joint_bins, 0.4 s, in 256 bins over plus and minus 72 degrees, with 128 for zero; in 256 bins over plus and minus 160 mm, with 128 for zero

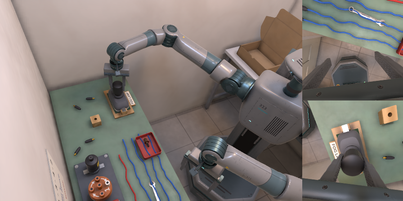R joints -4 102 6 81 101 -94 132, 441 -735 131, 0 0 -100, 65 -76 0, 55. L joints 104 0 -87 77 103 -96 78, 589 -118 164, 0 0 -100, 0 -100 0, 128. Torso joints 558. Base. Camera 1034 -97 1096, -53 -36 -77, -64 76 9

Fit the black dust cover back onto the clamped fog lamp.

127 125 127 129 126 131 129 90 128 128 128 127 128 128 128 255 128 128 128 128
